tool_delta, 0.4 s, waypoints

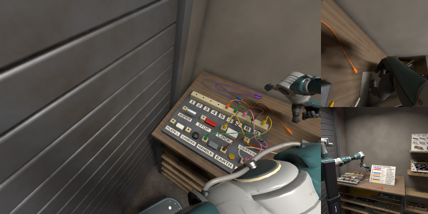R 625 525 324, 19 81 -56, 94 1 33, 11, tips 17 28 107, 17 66 108, 6 44 74, -10 41 66, -21 39 59. Base. Head -25 52. Camera 1478, 0 79 61, 100 0 0

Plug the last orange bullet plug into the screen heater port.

R504523551506486508499t500501499i500501500m500500500r500500500l501500500 B500500500 E500500
